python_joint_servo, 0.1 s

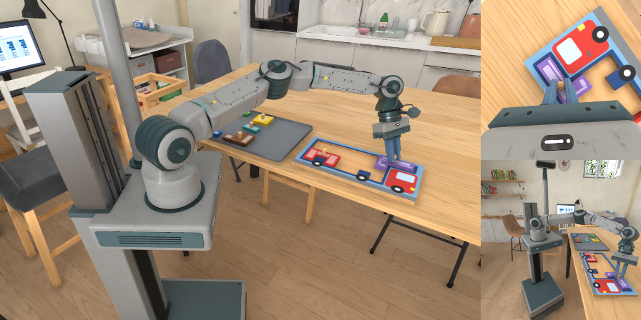R joints -48 77 -71 54 47 70 65, 732 189 40, 20 -36 -91, -89 -46 -1, 15. Torso joints 585. Base. Camera 272 -596 555, -4 83 -56, 100 3 -2
arm.servo_j([-0.831, 1.348, -1.232, 0.947, 0.814, 1.230, 1.133])
arm.gripper.move(0.015)
torso.move(0.585)
base.move(0.000, 0.000, 0.000)

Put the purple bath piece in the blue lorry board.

arm.servo_j([-0.831, 1.352, -1.229, 0.949, 0.815, 1.224, 1.134])
arm.gripper.move(0.008)
